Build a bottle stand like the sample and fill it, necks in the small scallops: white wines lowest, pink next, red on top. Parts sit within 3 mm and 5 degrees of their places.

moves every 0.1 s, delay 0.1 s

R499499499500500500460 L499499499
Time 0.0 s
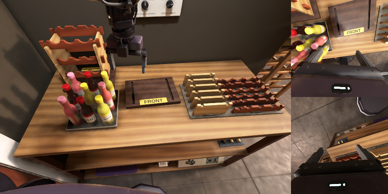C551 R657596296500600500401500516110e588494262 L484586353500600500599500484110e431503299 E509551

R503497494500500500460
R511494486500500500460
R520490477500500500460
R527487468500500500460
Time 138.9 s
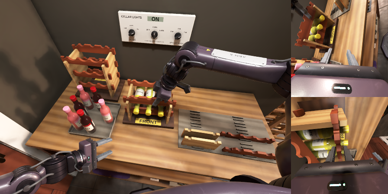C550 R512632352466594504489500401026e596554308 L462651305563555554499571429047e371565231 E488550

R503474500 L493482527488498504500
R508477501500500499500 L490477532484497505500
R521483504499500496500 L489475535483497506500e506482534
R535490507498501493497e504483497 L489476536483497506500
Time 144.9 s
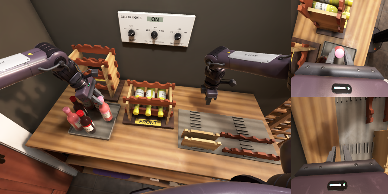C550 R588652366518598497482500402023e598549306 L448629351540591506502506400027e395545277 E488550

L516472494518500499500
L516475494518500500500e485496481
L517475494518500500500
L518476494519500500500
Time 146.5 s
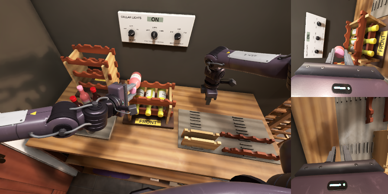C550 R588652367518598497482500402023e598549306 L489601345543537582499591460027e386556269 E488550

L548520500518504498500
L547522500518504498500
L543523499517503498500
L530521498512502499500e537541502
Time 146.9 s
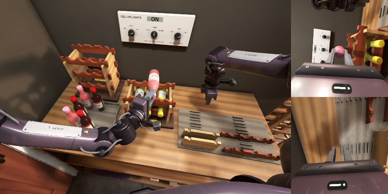C550 R588652366518598497482500402023e597549306 L510610345548514586499599485027e408571284 E488550

L516517498507502499500
L504509498504501499500
hold
hold
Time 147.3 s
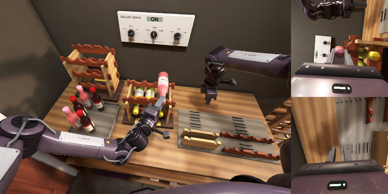C550 R588652366518598497482500402023e597549306 L521619345551501586500600499027e418584284 E488550

L500497500502500500500
hold
hold
L499498498
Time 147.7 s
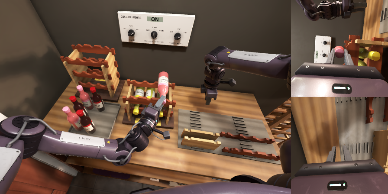C550 R588652366518598497482500402023e597549306 L521619345551501586500600499027e419584284 E488550

L499498498503500500500
hold
hold
hold
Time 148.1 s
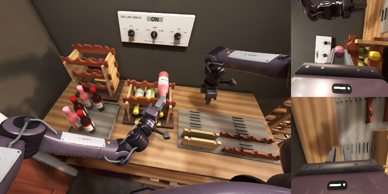C550 R588652366518598497482500402023e597549306 L521619345551500586500600500027e419584284 E488550

hold
L499498499
hold
L498499499
hold
L499498499
hold
L500501499
L500509500502500499500
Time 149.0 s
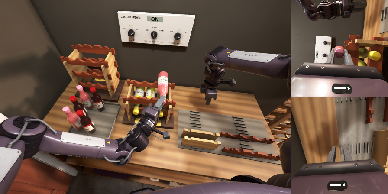C550 R588652366518598497482500402023e597549306 L521619346551500586500600500027e419584284 E488550

L499512500
L499510500
L499505499
hold
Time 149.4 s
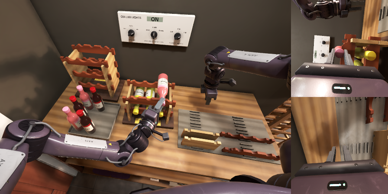C550 R588652366518598497482500402023e597549306 L521624346551499586500600501027e421587283 E488550

hold
L499499498500500500520
hold
hold
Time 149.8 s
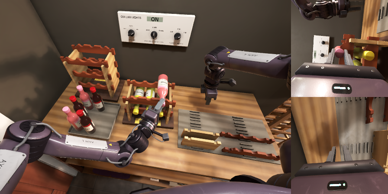C550 R588652366518598497482500402023e597549306 L521625346551499586500600501027e421587283 E488550

hold
hold
hold
L498499497
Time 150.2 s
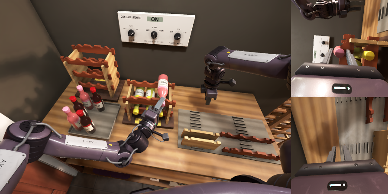C550 R588652366518598497482500402023e597549306 L521625346551499586500600501047e421588283 E488550

L493499488e491505493
L486498479e483507488
L479498478498500500500
L474498484494501499500
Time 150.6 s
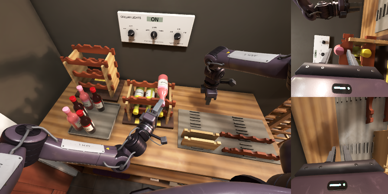C550 R588652366518598497482500402023e597549306 L519625343551499586500600501047e417589280 E488550

L465499492488501499500e459481487
L457499497484500499500e450475479
L454499500482501499500
L454499501481501499500
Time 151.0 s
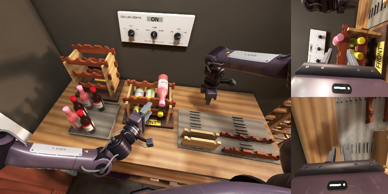C550 R588652367518598497482500402023e597549307 L503625338551513585501599484047e400582274 E488550

L454499501481501499500
L455499501481501499500
L455500501481501499500e474463472
L455500501481501499500e481467475
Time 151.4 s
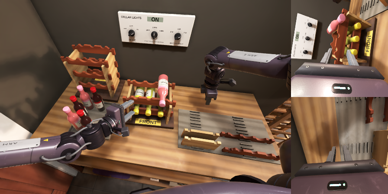C550 R588652367518598497482500402023e598549307 L486624339553533578502592460047e382566261 E488550

L455501501480501499500
L454500501480501499500
L454500501480501499500
L455500501481501499500
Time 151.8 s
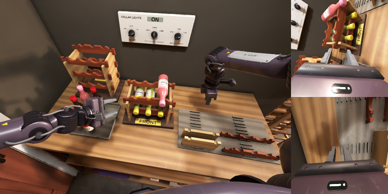C550 R588652367518598497482500402023e598549307 L464624340555555563503574433047e375554249 E488550

L455500500481501499500e500485497
L455499500481501499500
L455499500481501500500
L455501500481501500500
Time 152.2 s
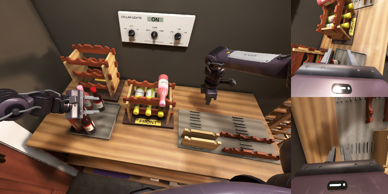C550 R588652367518598497482500402023e598549307 L444624341557570544504551414047e373548245 E488550

L455502500481502499500
L456503500481502499500
L456503500481501500500
L458503499482501500500
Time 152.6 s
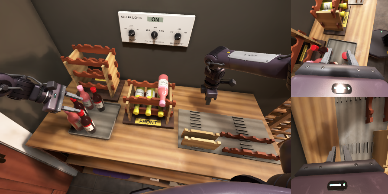C550 R589652367518598497482500402023e598549307 L424625341558578521503524403047e376544252 E488550

L466503499485501499500
L476503499489501500500
L488502499
hold
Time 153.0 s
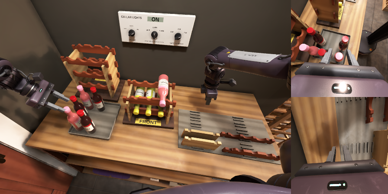C550 R589652366518598497482500402023e598549306 L408626341559580502502501400047e385541266 E488550

L500500497500500500500
hold
hold
L500500499
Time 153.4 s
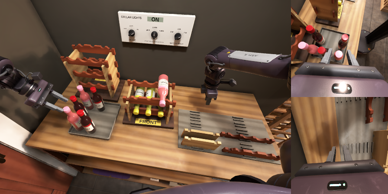C550 R589652366518598497482500402023e598549306 L407626341559581501502500400047e386541267 E488550

hold
hold
hold
hold
L501499498
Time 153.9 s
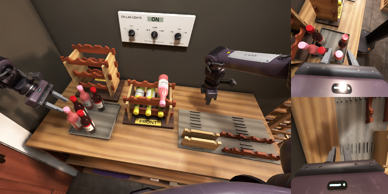C550 R589652366518598497482500402023e598549306 L407626341559581501502500400047e386541267 E488550

hold
L501500498
hold
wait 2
L500510498
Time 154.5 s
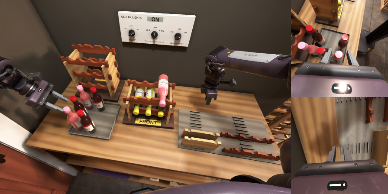C550 R589652366518598497482500402023e598549306 L408626341559581501502500400047e386541267 E488550

L500521499
L500523499
L500520499
L500511498
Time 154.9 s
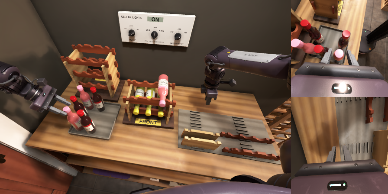C550 R589652366518598497482500402023e598549306 L407635341559581501502500400047e386545268 E488550

L501503498
hold
L501499498500500501460
L500499499500500500460
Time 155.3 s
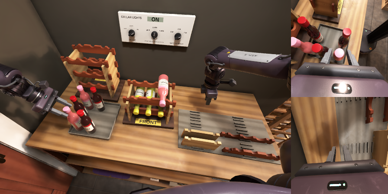C550 R589652366518598497482500402023e598549306 L408637341559581501502500400047e386547269 E488550

L500499499500500500460
hold
hold
L500499498500500500462
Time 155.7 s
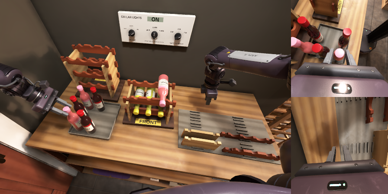C550 R589652366518598497482500402023e598549306 L408637341559581501502500400038e387547269 E488550

hold
hold
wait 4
L501488498
L501475497
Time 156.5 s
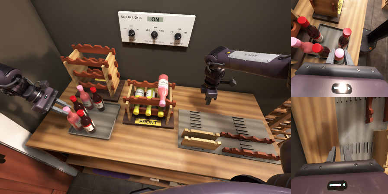C550 R589652366518598497482500402023e598549306 L408637341559581501502500400027e387547269 E488550

L501460495503500500500
L502449491505500500500
L505444488508501500500e487476472
L509447488510502500500e486480468
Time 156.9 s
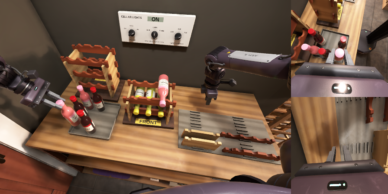C550 R589652366518598497482500402023e598549306 L408619339558581505502505400027e383539261 E488550

L517453493514502499500
L526460498517502499500
L533471502518502499500
L538481505518502499500
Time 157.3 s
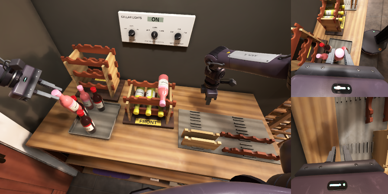C550 R589652366518598497482500402023e598549307 L415601337558579519499524403027e375535246 E488550

L542490505518502498500
L543496504519502498500
L544500503519501499500e497508493
L544502503519501499500
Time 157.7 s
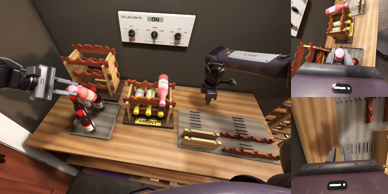C550 R589652366518598497482500402023e598549306 L435597340560569541497553415027e372540237 E488550

L544503503519502499500
L544506503519502499500
L545506503519502499500
L545507503519502498500
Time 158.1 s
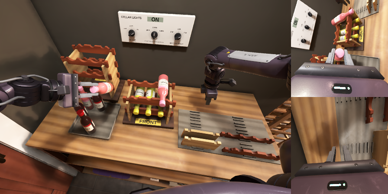C550 R589652367518598497482500402023e598549307 L455599342562554557496575434027e372544238 E488550

L545508503519502498500e507513527
L545509502519501499500e511514534
Re496499503 L545510502519501499500e515519538
L547513503519502498500e521527543
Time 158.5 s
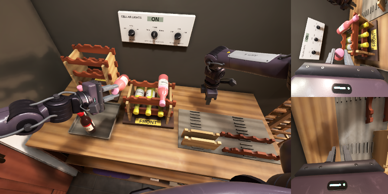C550 R588652367518598497482500402023e598549306 L474602344564534569497591458027e374550248 E488550

L547517504519502498500
L547519505519502499500
L546522505519502499500
L543525504517501499500e543543532
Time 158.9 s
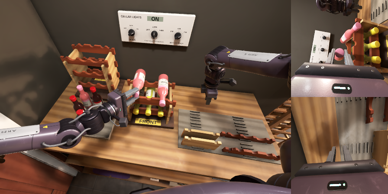C550 R588652366518598497482500402023e598548306 L495609346566513574499599484027e385563265 E488550

L530524501512501499500
L517520499508501499500
L506512499
hold
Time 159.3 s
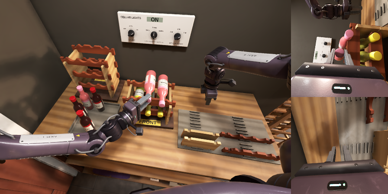C550 R588653366518598497482500402023e597549306 L506620347567501574500600499027e398578274 E488550

hold
hold
hold
L500506499502500500500
L499513499503500500500
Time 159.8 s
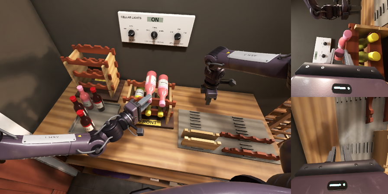C550 R588652366518598497482500402023e597549306 L506620348567501574500600499027e399579274 E488550

L499513498
L499507498
L499503498502500500500
hold
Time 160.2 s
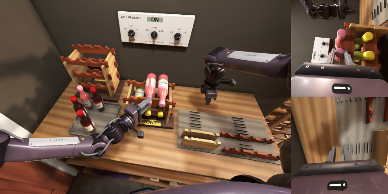C550 R588652366518598497482500402023e597549306 L506625348567500574500600500027e401583274 E488550

hold
L500500499500500500520
hold
hold
